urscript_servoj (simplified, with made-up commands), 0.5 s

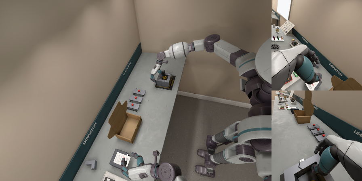R joints 76 61 -85 75 117 -57 -35, 683 -414 93, -29 16 -94, 74 67 -11, 43, tips 22 26 153, 34 90 154, 9 89 154. L joints 48 94 -50 132 22 -50 149, 606 436 366, 71 -44 -55, -53 -85 0, 36, tips 22 -30 153, 34 -86 154, 9 -86 154. Torso joints 565. Base. Camera 370 550 1204, 35 -54 -77, -92 -35 -17
right: servoj([1.3313, 1.0618, -1.4789, 1.3021, 2.0432, -0.9891, -0.6157])
right: rq_move(162)
right: set_thumb([0.022, 0.026, 0.153])
right: set_index([0.034, 0.090, 0.154])
right: set_middle([0.009, 0.089, 0.154])
left: servoj([0.8328, 1.6437, -0.8742, 2.3060, 0.3838, -0.8683, 2.5933])
left: rq_move(178)
left: set_thumb([0.022, -0.030, 0.153])
left: set_index([0.034, -0.086, 0.154])
left: set_middle([0.009, -0.086, 0.154])
set_torso([0.565])
set_base([0.000, 0.000, 0.0000])

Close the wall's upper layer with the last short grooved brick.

right: servoj([1.3784, 1.0673, -1.4453, 1.2819, 2.0359, -1.0720, -0.5967])
right: rq_move(163)
right: set_middle([0.009, 0.089, 0.155])
left: servoj([0.8335, 1.6409, -0.8726, 2.3047, 0.3860, -0.8704, 2.5899])
left: rq_move(179)
set_base([0.000, 0.000, -0.0002])
